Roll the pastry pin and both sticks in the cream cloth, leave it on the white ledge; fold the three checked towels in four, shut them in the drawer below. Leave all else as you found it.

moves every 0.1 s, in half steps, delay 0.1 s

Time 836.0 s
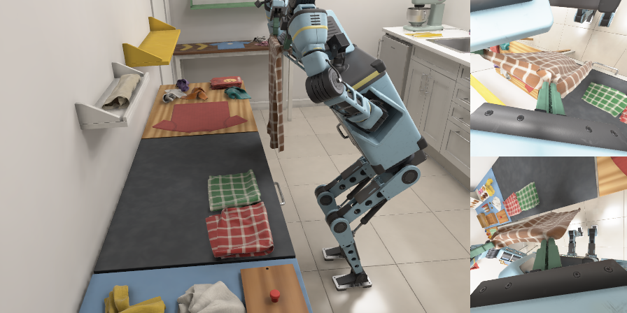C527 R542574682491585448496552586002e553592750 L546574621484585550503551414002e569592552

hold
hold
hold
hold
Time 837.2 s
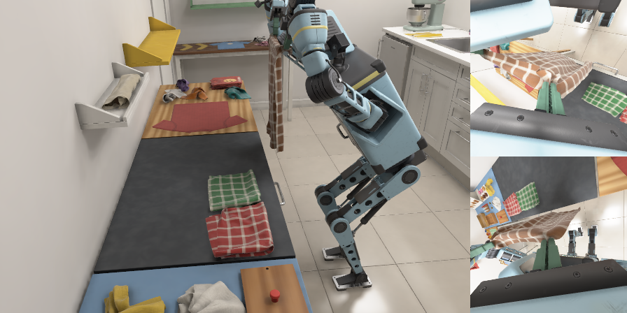C527 R542574682491585448496552586002e553592750 L546574621484585550503551414002e569592552

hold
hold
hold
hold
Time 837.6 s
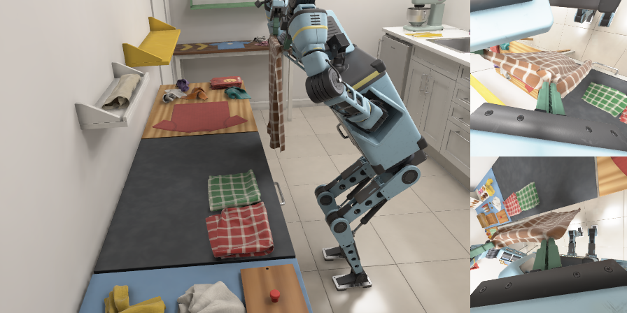C527 R542574682491585448496552586002e553592750 L546574621484585550503551414002e569592552

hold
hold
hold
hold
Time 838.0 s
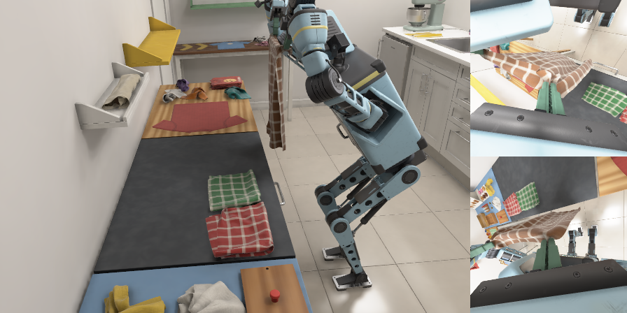C527 R542574682491585448496552586002e553592750 L546574621484585550503551414002e569592552

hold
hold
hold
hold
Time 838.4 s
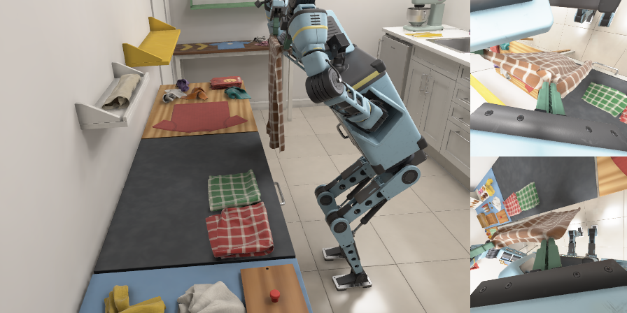C527 R542574682491585448496552586002e553592750 L546574621484585550503551414002e569592552

R500514500 L500514500
R500530500 L500530500
R498540500 L500540500500500498500
R500546500502498498500 L500546500498500498500
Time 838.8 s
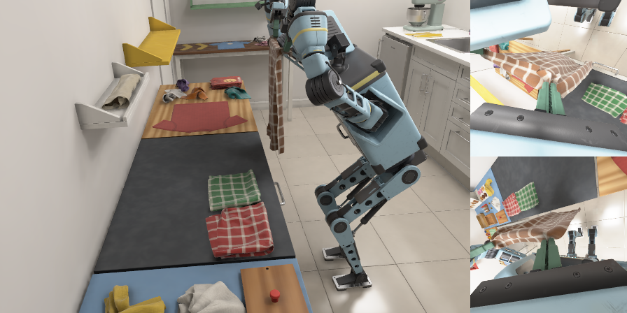C527 R542578682491585448496552586002e552596753 L546578621484585550503551414002e568595549

R500552500 L500552500
R500556500 L500556500498500498500
R500556502502500498500e503528532 L500556500
R500554502e513516536 L500554502498500498500
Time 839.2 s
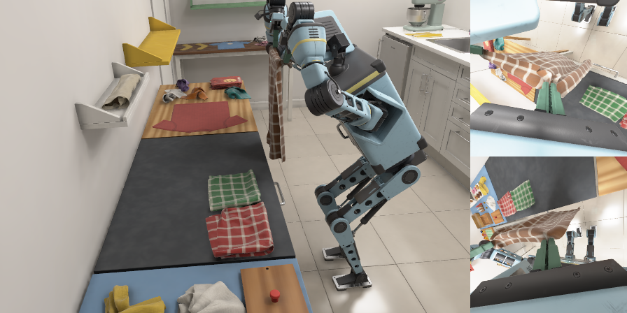C527 R542590682492586449496551586002e551603758 L546590621485586549503550413002e567603544

R500550502e509518530 L500550502
R498546502502500500500 L498544500498500500500
R490540500504500502500 L490540498496500502500
R480536498506500506500 L480536498494498504500
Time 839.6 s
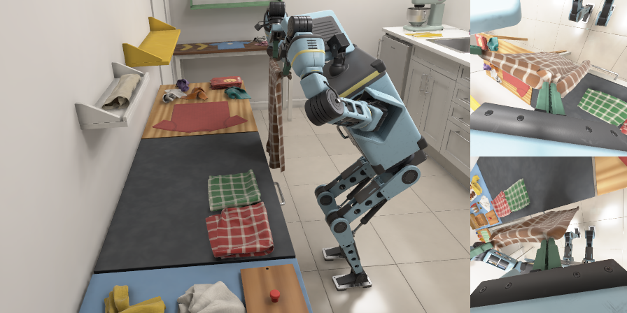C527 R541601682492587451496549587002e551608763 L545601621485587548503549413002e567608541

R468532499506502506500 L468534497492498504500
R456530499506502506500 L458532497492498506500
R448530497506502508500 L450530497494498506500
R446530495508502508500 L446528495494498506500
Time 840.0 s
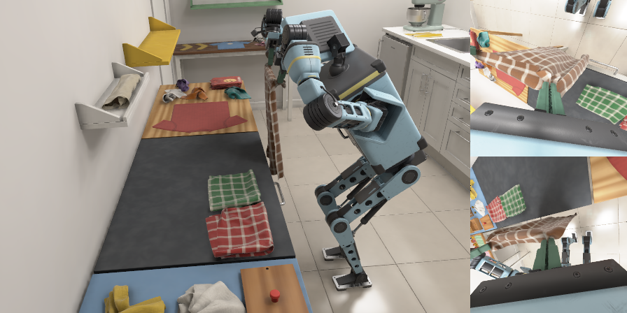C527 R533608682488588455495545589002e549611762 L538608621481589543502544410002e565611541

R444530495508502506500 L444528495492498506500
R446528497506502506500 L446528495492498506500
R448528499504502506500 L448528495494498506500
R452528497504502508500 L450528495496496506500
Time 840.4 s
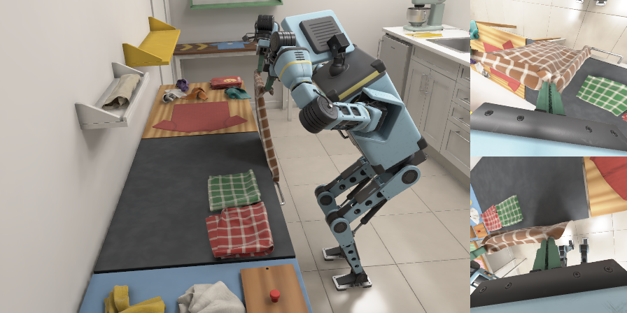C527 R521615681483590459494541591002e547614760 L525615620477590538502539408002e562614543

R452530495504502508500 L450528495498496506500e496512500
R450530495502502506500 L450530495498498506500e496508502
R450528497502500506500 L450528495496498506500e492510506
R448528497502500506500 L450528497496498508500
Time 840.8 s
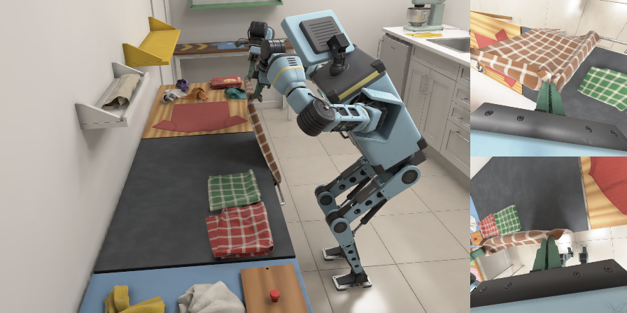C527 R510621680478589461494538592002e545618758 L514621619473590535502537407002e561617544

R448528497502502506500 L448528497498498508500
R448528497502502508500e494506492 L448528495498498506500
R448524497502502508500 L448524495496498506500
R448522497504502506500 L448522495496498506500
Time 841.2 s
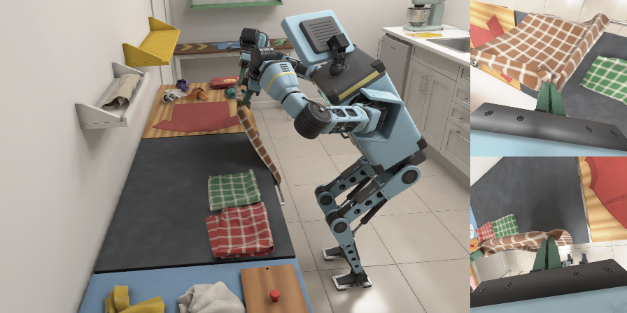C527 R498627679473589463493537593002e543620756 L503627618468589533501535406002e558620546

R448522497504502506500 L448522495496498506500
R448520497502502508500 L446520495498498508500
R446516497502502510500 L444516497498498508500
R442516497504502510500 L442516495496498510500
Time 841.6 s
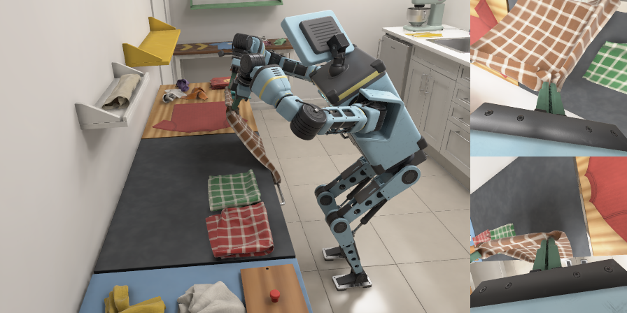C527 R486632678468588465492535593002e541622752 L491632617464588531500533406002e555622550

R440516497504502510500 L440516495494496510500
R438516496504502510500 L436516494494496510500
R436514494504502512500 L434514494494498512500
R436514494504502512500 L434514494496498512500
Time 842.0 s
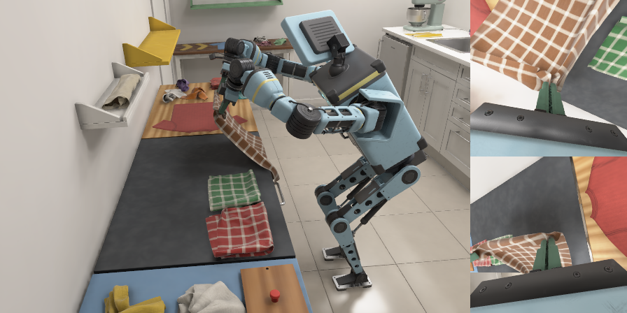C527 R473635677462586467491532594002e538623745 L477635616457586527500530404002e552623556

R436514494504502512500 L436512492496496510500
R438512496504502512500 L438512492494496510500
R442512497504504510500 L442510495494496510500
R446510497504504510500 L446510497496498510500
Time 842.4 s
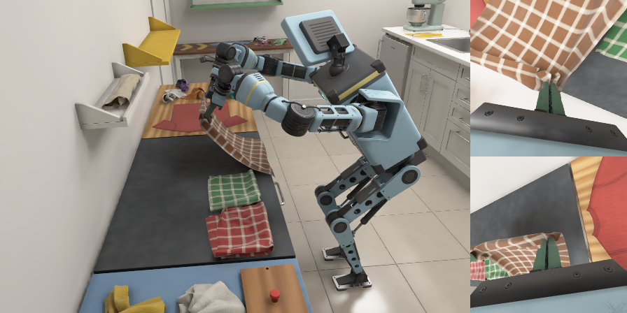C527 R458638676454584470490529595002e536623737 L463638615450584523500526403002e548623563

R452508497504502512500 L452508495496498512500
R458504497502502512500 L458506495494496512500
R468502499502502512500 L468504497494496510500
R476502501504502510500 L476502497496498510500
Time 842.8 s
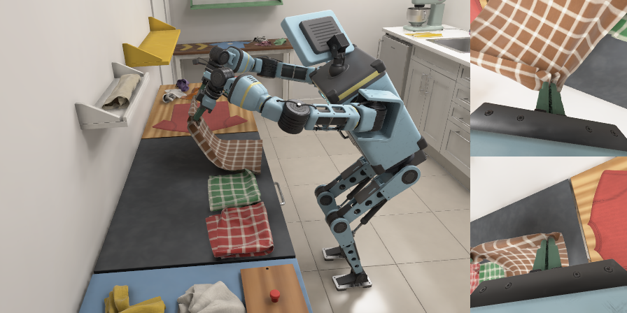C527 R448640675447580473490526596002e535624732 L452640615444580519500523403002e546623568

R486500500504502506500 L488500498
hold
hold
R502500502
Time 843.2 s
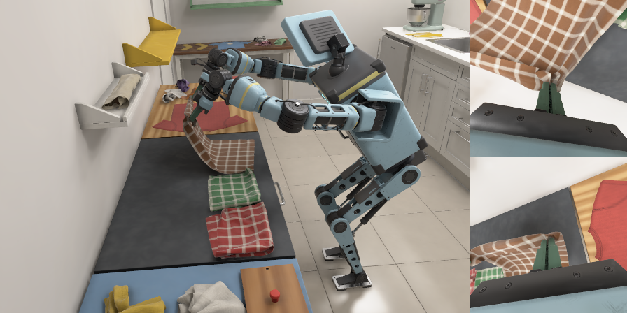C527 R446640675444579475490524597002e535624731 L450640614441579518499522402002e546624569

hold
hold
hold
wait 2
R504508490498502494500 L494508490496500494500
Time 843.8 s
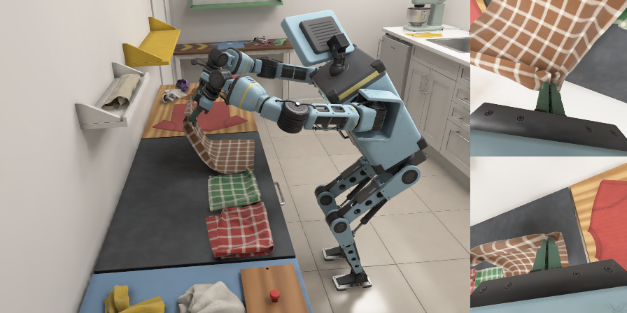C527 R446640675444579475490524597002e535624731 L450640614441579518499522402002e546624568

R508514480498504488500 L490516482496504490500
R513520474500506484500 L493520478496506488500
R519522470500504484500 L495522474496504488500
R523522473500504486500 L497522474496504488500
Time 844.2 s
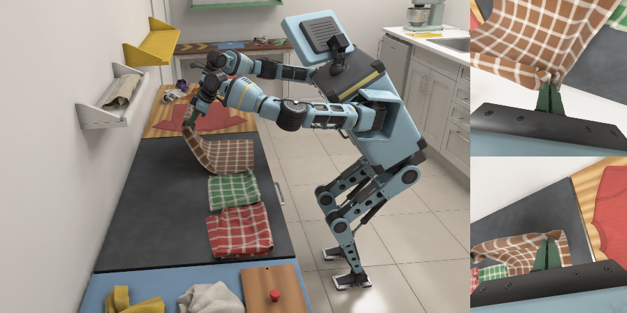C527 R449644670452584475496526597002e534624725 L448644610448584517498519402002e545623573

R525522477498504486500 L503522478496506488500
R532520481498502484500 L514518482498506486500
R542516483500498484500e500502504 L530516485500504486500
R550514487500498484500e500500514 L548516487500504486500
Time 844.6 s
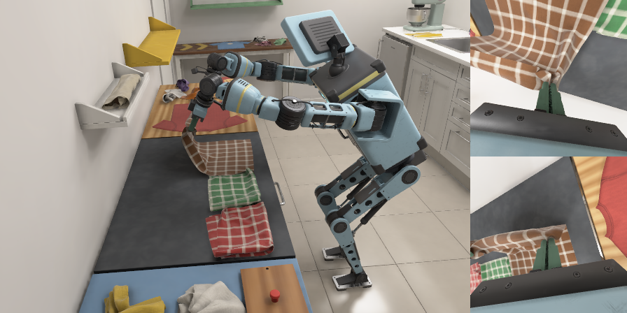C527 R457649665463589475500527596002e534625723 L453649605459589519496518402002e545624573

R558514489500498484500 L560514487500506484500
R562516492500498484500 L566514492500508484500
R560516493498498484500 L568516494500506484500
R556516495500498484500 L562518496500504486500
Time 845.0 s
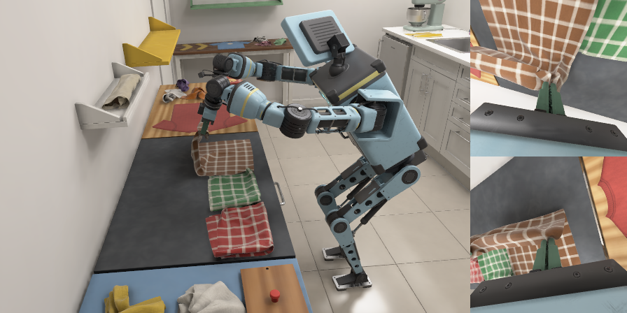C527 R469652663472593474501527596002e534628729 L466652603469593520493519402002e549627561

R552520497502500484500 L556518497500504486500
R550524495502500488500 L552522499500504486500
R546526497504500490500 L546526499498502490500
R544530497504498490500e502512514 L544530499496500490500
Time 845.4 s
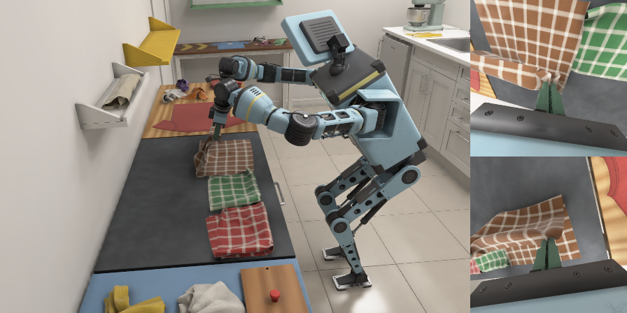C527 R480657662481595476503525597002e534631732 L477657603478595520493519402002e552631553

R542532497504498490500e502510514 L544532497496500490500
R540534499504500490500 L544534499496502490500e515512476
R540536499506500490500 L542536499496502490500
R540534499506500492500 L538534499496500490500
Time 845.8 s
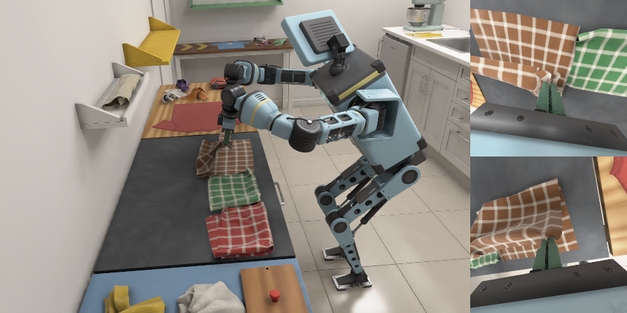C527 R490664662488597480504521598002e535634735 L487664602485597518493517402002e555634548

R538536499504500492500 L538536499496500490500
R534532501504500492500 L536532499496500490500
R532532501504500490500 L534532501498500492500
R530528499504498492500 L530530499498502494500
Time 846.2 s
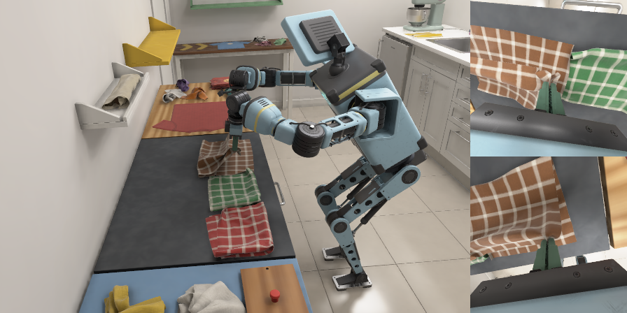C527 R497672662494598483505518598002e535638736 L495672602491598515495515401002e557637545

R530528497504498496500 L528528499496500494500
R530528499504500498500 L530528499
R528528499 L530528499498500498500
R528530499502500496500 L528528499498502498500
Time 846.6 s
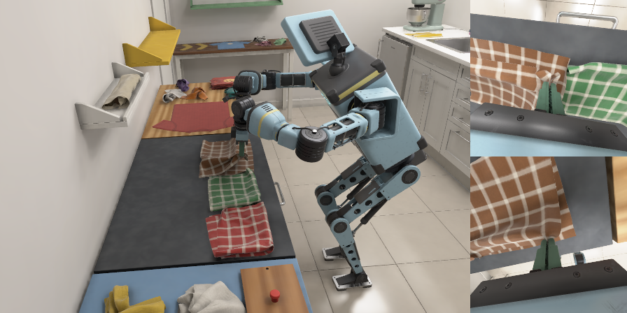C527 R504678661496599485505515599002e535642738 L501678601494599513495513401002e560640542

R526530499504500496500 L526528499498502496500
R524528499 L524526499498500496500
R524524499502500498500 L524526501498500496500
R520520500502500496500 L520522500496500496500
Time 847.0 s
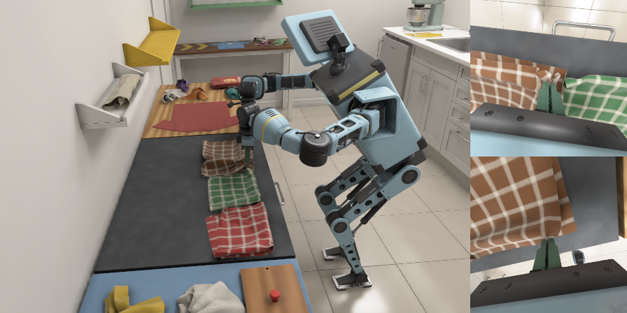C527 R510684661498599487505513599002e536646738 L507684601497599512495512401002e562643539

R516518500504500496500 L516518498
R512516500 L512514498498500498500
R510510498502500498500 L510510498498500498500
R504504500502500498500 L506506500498500498500
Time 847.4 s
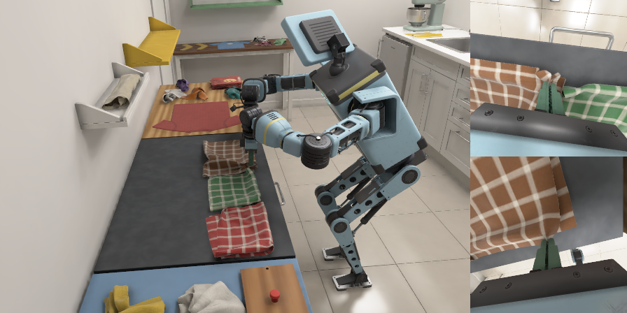C527 R513687661501599489506511599002e536647738 L510687601499599510495510401002e563644539

hold
R500500500
hold
hold
R494502504502496500500 L504502504498496500500
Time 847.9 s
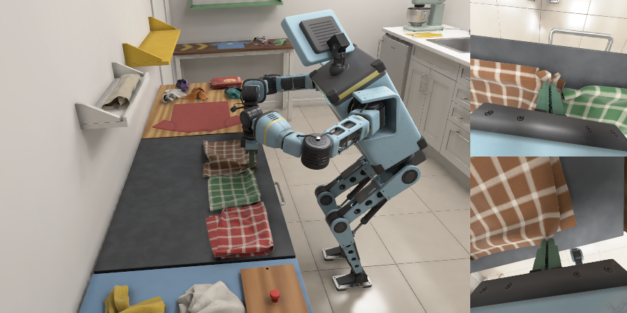C527 R513688661501599489505510599002e536647738 L510688601499599510495510401002e563644539

R488506508502492502500 L508504510498492500500
R488508510502492502500 L510508512498492498500
R490510510502492500500 L510510512498492498500
R494514506504494500500 L506514508
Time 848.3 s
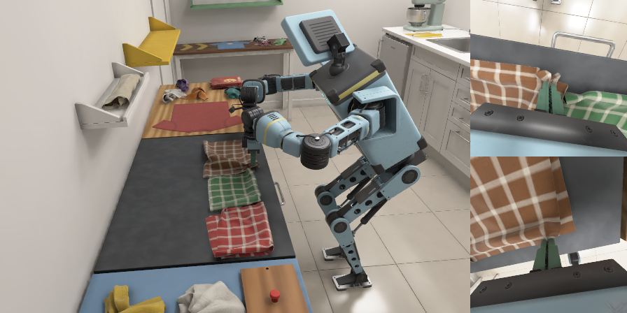C527 R511689663501600491499509600002e536648738 L512689603499600508501508400002e562645540

R498516504506496502500 L502516504496496500500
R500516502506496502500 L502516502494496500500
R500516502504498500500 L502514502
R500510502 L500510502498500500500
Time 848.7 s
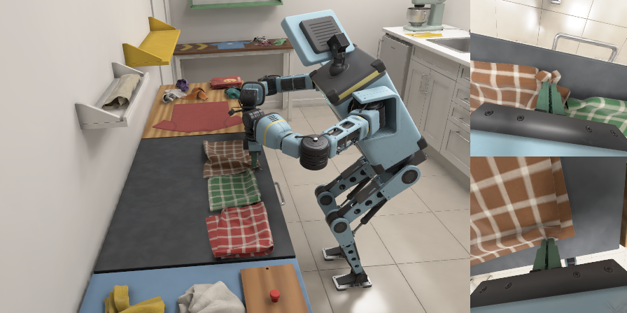C527 R510693663500600495497505600002e536649737 L512692604499600506503506400002e561646541

hold
hold
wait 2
R500500500500500500510 L500500500500500498510
R500500500500500500507 L500500500500500498507
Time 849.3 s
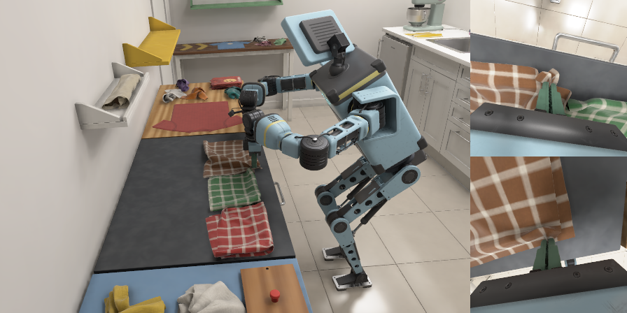C527 R510693663500600495497505600004e536649737 L512693604499600505503505400002e561646541

hold
L500500500500500500497
hold
L500500500500500502506
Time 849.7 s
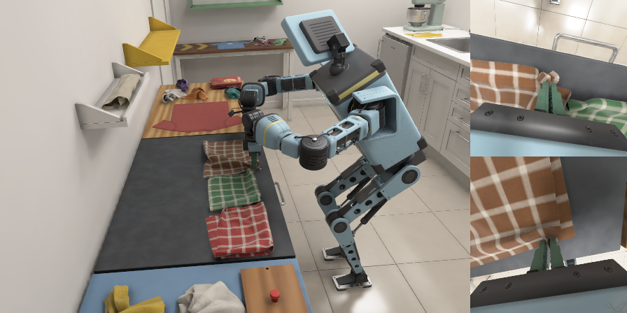C527 R510693663500600495497505600008e536649737 L512693604500600505503505400003e561646541

hold
hold
L500500500500500498497
hold
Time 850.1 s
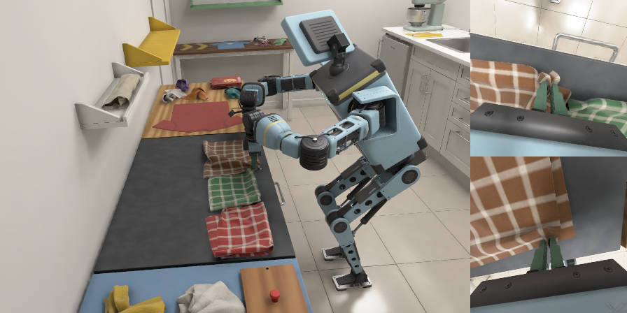C527 R510693663500600495497505600008e536649737 L512693604499600505503505400008e561646541

hold
L500500500500500502506
hold
hold
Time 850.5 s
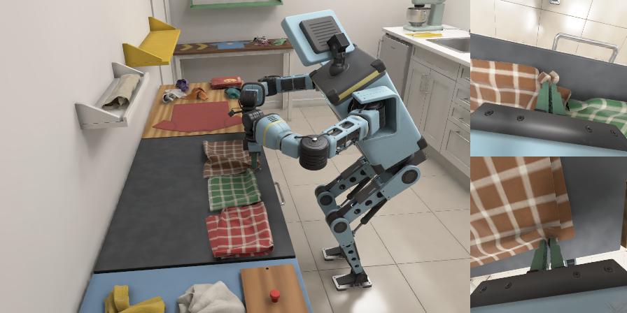C527 R510693663500600495497505600008e536649737 L512693604499600505503505400008e561646541

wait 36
R500500500500500500508 L500500500500500500508
hold
hold
hold
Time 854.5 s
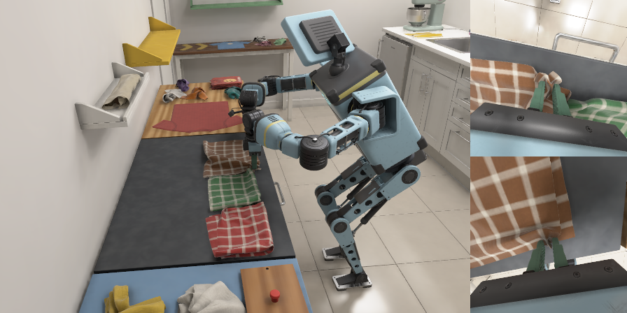C527 R510693663500600495497505600016e536649737 L512693604499600505503505400016e561646541

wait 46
R500500502500500500512 L500500498500500500514
R500500504 L500500494
R500500506500500500517 L500500492500500498528
R498500508 L500500490
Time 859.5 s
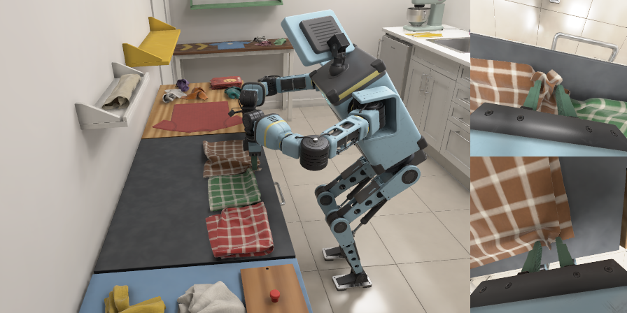C527 R510693664500600495497505600040e536649738 L512693603500600505503505400044e562646540

R498486510502500500505e498484504 L500486490498500500503
R500464508506500500500 L500464492494498500500e496474500
R500446506506498500505 L500448494494498500503
R500442504506498500500 L502442494494500500500
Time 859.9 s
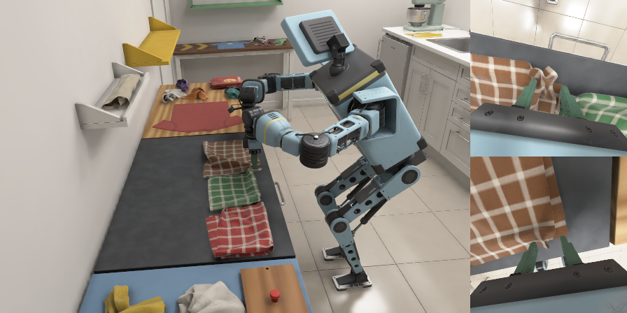C527 R510686666500600498496502600050e536644738 L512686601500600502504502400050e561642540

R500454502506500500500e496458492 L500454496494500498500
R500478500 L500478498
L500496500
hold
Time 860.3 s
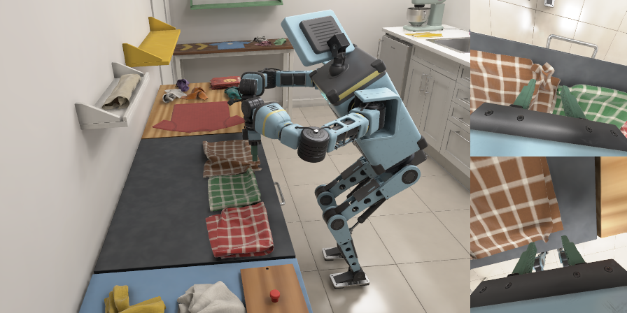C527 R510680666500600500496500600050e535639737 L513680601501600500504500400050e560639541

hold
B505501500
B516505501
B531510502
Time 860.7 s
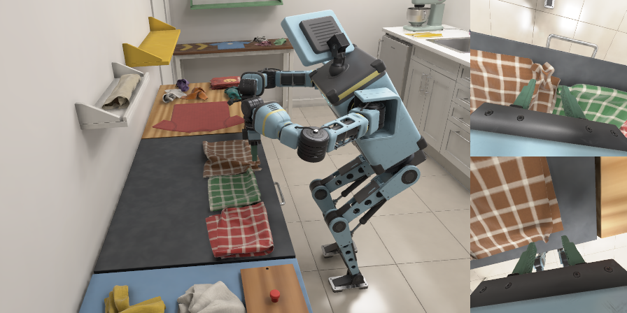C527 R508680665499600500496500600050e532639736 L511679600500600500504500400050e558639540

B542513503
B545514503
B541513502
B529509501
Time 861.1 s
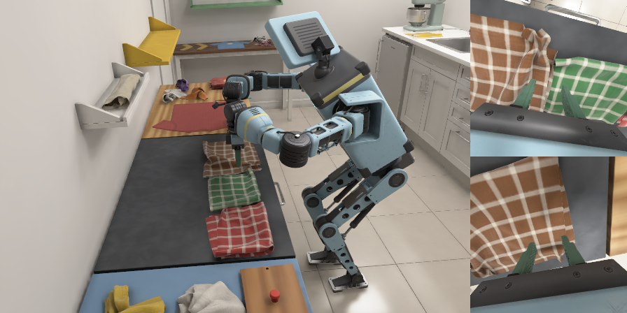C527 R488681657500600500495500600050e513639728 L492680591501600500505500400050e540639532

B513504501
hold
hold
hold
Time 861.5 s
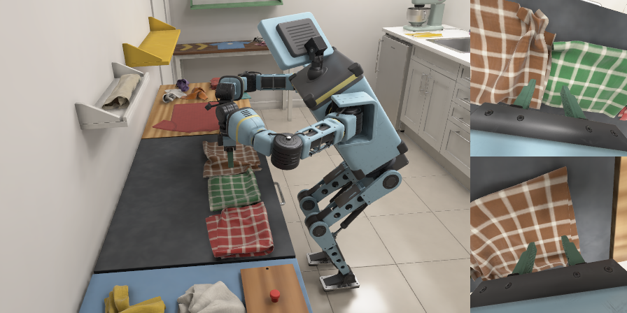C527 R486680656500600500495500600050e510639726 L489680590501600500505500400050e537639531

hold
hold
hold
hold
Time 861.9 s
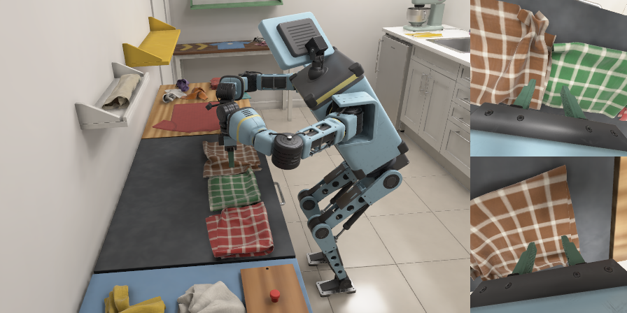C527 R486680655500600500495500600050e510639727 L489680590501600500505500400050e537639531

hold
R518500498 L478500519
R540500495 L455500543
R552502491500502500500 L438500560500502500500
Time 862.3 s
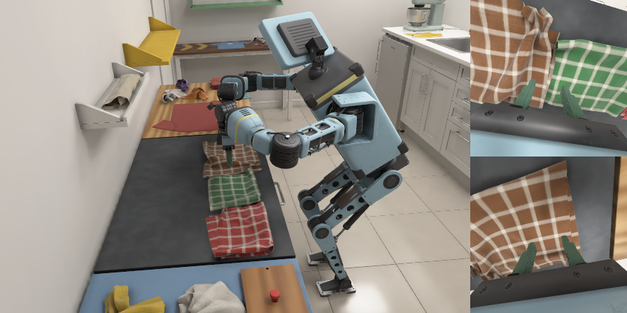C527 R490680655500600500495500600050e510639727 L484680595501600500505500400050e533639536

R556502485e500492500 L430500568
R555500479e498486494 L432500572500502502500
R547500473 L440500573
R535506461498500500500 L452504571
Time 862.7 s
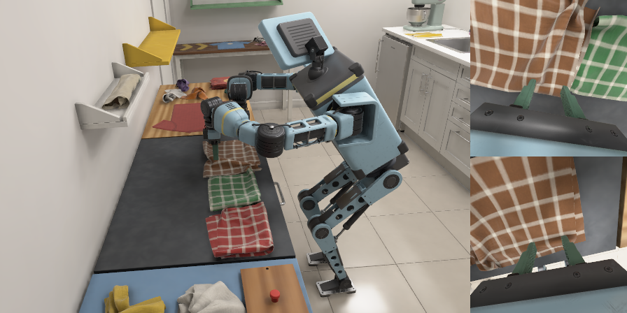C527 R502681650500600501496499600050e510638725 L470680610501600500504500400050e523638555

R525510447 L460508569
R522516437 L466514565
R520522430 L473520559500500502497
R513526442 L481524546
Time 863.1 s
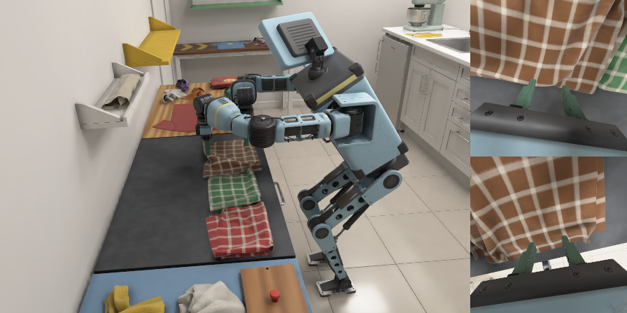C527 R507684637500600500496500600050e508640713 L463683625501600500504500400047e519638572

R507526458 L489526532
R503526474498500500500 L496528520
R500526486496500500500e502512496 L498528512
R500518494e500502502 L500518504
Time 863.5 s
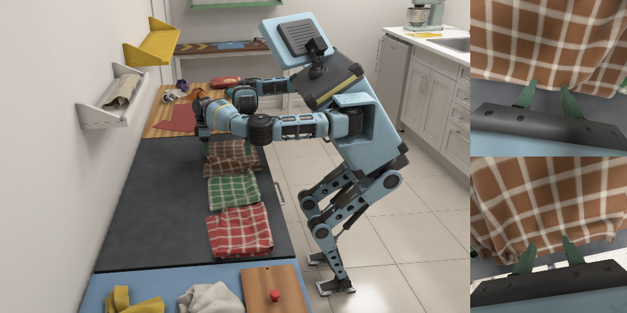C527 R508690630501600498496502600050e509643707 L461689630500600500504500400047e518640577

Re500500502
hold
hold
hold
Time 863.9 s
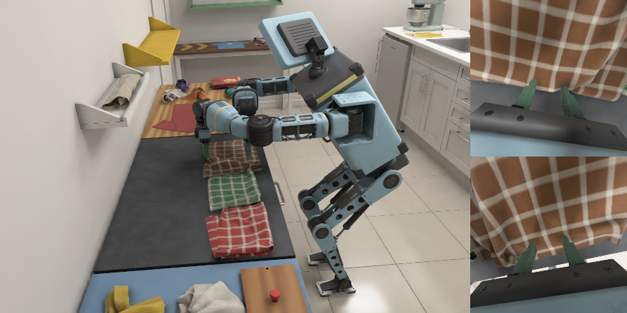C527 R508691630500600498496502600050e509643707 L461690630500600500504500400047e518641577

R500506500 L504508498
R500512500 L510516496
R502514498 L510518496
R502512498 L510516498500502500497
